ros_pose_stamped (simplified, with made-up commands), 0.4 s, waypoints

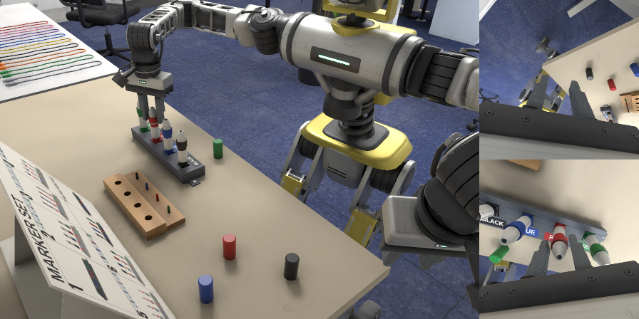R 323 -379 104, 0 0 -100, 34 -94 0, 33. L 453 322 210, -31 -22 -92, 58 -82 0, 35. Base. Camera 854 387 601, -62 -54 -57, -66 75 1
right_pose: {position: {x: 0.3231, y: -0.3792, z: 0.1042}, orientation: {x: 0.985, y: 0.172, z: -0.002, w: 0.000}}
right_gripper: {position: 0.0332}
left_pose: {position: {x: 0.4529, y: 0.3222, z: 0.2097}, orientation: {x: 0.935, y: 0.296, z: -0.185, w: 0.059}}
left_gripper: {position: 0.0355}
base: {forward: 0.0000, left: 0.0000, turn_left: 0.000}

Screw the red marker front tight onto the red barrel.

right_pose: {position: {x: 0.3231, y: -0.3791, z: 0.1045}, orientation: {x: 0.984, y: 0.176, z: -0.003, w: 0.000}}
right_gripper: {position: 0.0192}
left_pose: {position: {x: 0.4527, y: 0.3221, z: 0.2100}, orientation: {x: 0.936, y: 0.297, z: -0.181, w: 0.060}}
base: {forward: 0.0001, left: -0.0001, turn_left: 0.000}
